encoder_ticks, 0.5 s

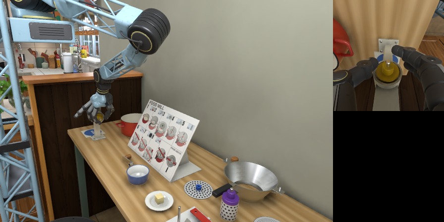R joints 54 102 38 137 -143 47 -83, 321 139 158, -2 36 -93, -100 -5 0, 52, tips 0 -33 176, 30 14 179, 0 42 178, -30 126 155. Torso joints 958. Camera -10 -1066 592, 52 80 -30, 84 -54 3
2666,3209,2477,3606,423,2580,1108,52,0,-33,176,30,14,179,0,42,178,-30,126,155,958

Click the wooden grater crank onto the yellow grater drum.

2633,3052,2407,3618,457,2446,945,53,0,-33,175,30,11,178,0,43,178,-30,126,155,957
